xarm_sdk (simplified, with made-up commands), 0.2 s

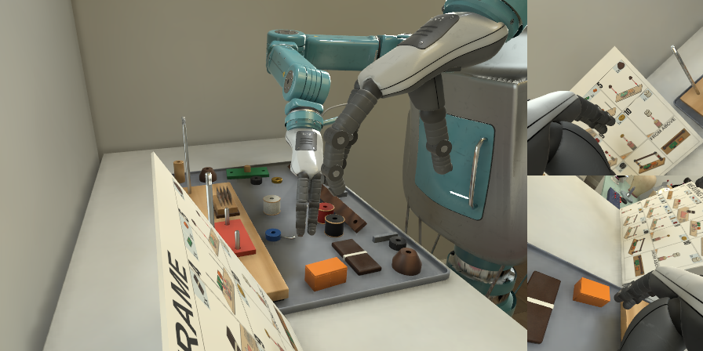R 474 54 86, 0 0 -100, 41 91 0, 96, tips 15 -12 123, 21 104 125, 4 106 125. L 502 306 257, 0 0 -100, -100 0 0, 96, tips 15 12 123, 21 -106 124, 4 -106 125. Base. Camera 709 595 384, -26 -89 -37, -96 28 -1
right.set_servo_cartesian([473.7, 53.9, 85.7, -179.9, 0.3, 156.1])
right.set_gripper_position(850)
right.move_thumb(15.2, -12.3, 122.8)
right.move_index(21.5, 104.0, 124.8)
right.move_middle(4.3, 106.3, 125.5)
left.set_servo_cartesian([502.3, 305.9, 256.7, 180.0, 0.0, -90.0])
left.set_gripper_position(850)
left.move_thumb(15.2, 12.0, 123.1)
left.move_index(21.2, -105.7, 124.2)
left.move_middle(4.1, -106.2, 125.3)
base.move(0.0, 0.0, 0.0)

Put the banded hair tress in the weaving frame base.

right.set_servo_cartesian([449.3, 70.7, 80.7, -179.9, 0.3, 165.6])
right.move_thumb(15.2, -12.7, 123.6)
right.move_index(21.5, 105.2, 124.7)
right.move_middle(4.6, 106.6, 125.4)
left.set_servo_cartesian([502.4, 305.8, 256.6, 180.0, 0.0, -90.0])
base.move(-0.1, 0.0, 0.0)
